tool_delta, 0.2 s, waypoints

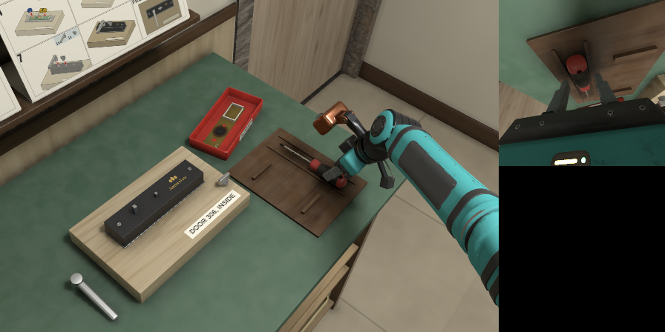R 283 941 825, -35 89 30, -65 0 -76, 48. Base. Camera 992, 6 75 66, 100 -8 0

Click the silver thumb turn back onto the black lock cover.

R467533489500508500500
